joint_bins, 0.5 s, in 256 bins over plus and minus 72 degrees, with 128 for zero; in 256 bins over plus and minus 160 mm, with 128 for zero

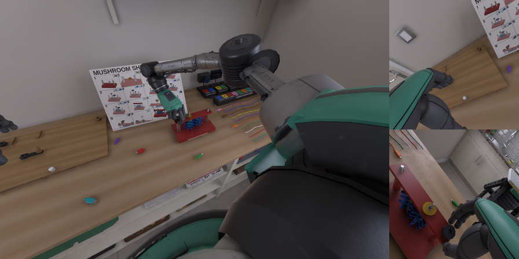R joints 97 31 -114 63 -65 108 17, 477 -255 120, 1 2 -100, -98 -20 -1, 34, tips 14 22 125, 24 71 126, 6 70 125, -10 40 60, -22 40 53. L joints 53 41 -30 118 45 -104 42, 487 190 278, 0 0 -100, -100 0 0, 96, tips 15 12 123, 21 -106 124, 4 -106 125, -13 -107 122, -28 -104 102. Torso joints 351. Base. Head -37 46. Camera 79 -48 528, 53 -42 -74, -60 -80 2

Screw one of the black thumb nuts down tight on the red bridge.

142 135 117 173 84 117 65 92 128 128 128 128 128 128 128 129 128 128 128 130 129 127 132 128 128 128 128 128 128 128 255 128 128 128 128 128 128 128 128 128 128 128 128 128 128 128 128 128 128 128 128 128
